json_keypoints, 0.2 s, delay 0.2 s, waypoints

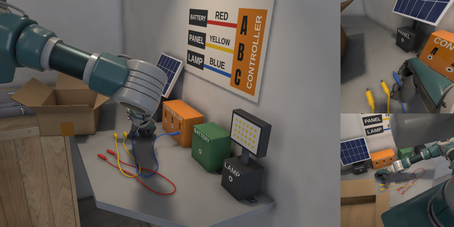R 482 35 907, -21 44 -87, 89 46 1, 16, tips 17 25 106, 17 69 108, 6 43 75, -10 40 66, -21 39 59. Base. Camera 87 -869 1410, 48 79 -38, 86 -51 3
{"arm": {"points": [507.6, -16.9, 1011.5, 466.0, 27.2, 906.4, 498.1, 43.6, 906.7], "thumb": [17.4, 25.0, 105.7], "index": [17.0, 68.8, 107.5], "middle": [6.2, 43.4, 74.5], "ring": [-9.9, 40.4, 65.7], "little": [-21.0, 38.8, 59.2]}, "base": [0.0, 0.0, 0.000]}

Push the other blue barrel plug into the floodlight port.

{"arm": {"points": [507.8, -16.8, 1009.6, 468.9, 28.5, 904.5, 494.9, 42.1, 904.8], "thumb": [17.4, 29.0, 106.7], "index": [18.0, 63.8, 107.5], "middle": [6.2, 43.4, 74.8], "ring": [-10.0, 40.6, 66.0], "little": [-21.1, 38.8, 58.5]}, "base": [0.2, 0.0, 0.000]}
